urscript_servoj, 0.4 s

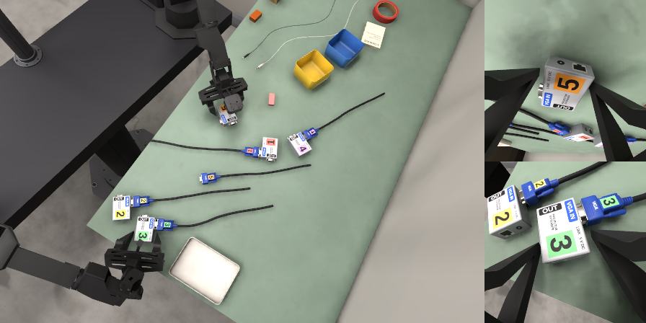R joints 18 53 63 43 83 60, 496 -185 15, -41 58 -70, 83 56 -1, 66. L joints 29 16 119 0 32 1, 413 279 21, 21 -11 -97, 47 88 0, 66. Camera 732 -132 992, -16 30 -94, 78 63 7
servoj([0.3091, 0.9304, 1.1020, 0.7556, 1.4449, 1.0499]) # right
rq_move(0) # right
servoj([0.4987, 0.2844, 2.0712, -0.0083, 0.5512, 0.0118]) # left
rq_move(0) # left

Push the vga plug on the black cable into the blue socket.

servoj([0.3293, 0.8747, 1.0517, 0.6999, 1.4644, 1.0191]) # right
servoj([0.4987, 0.2272, 2.0717, -0.0033, 0.5766, 0.0107]) # left
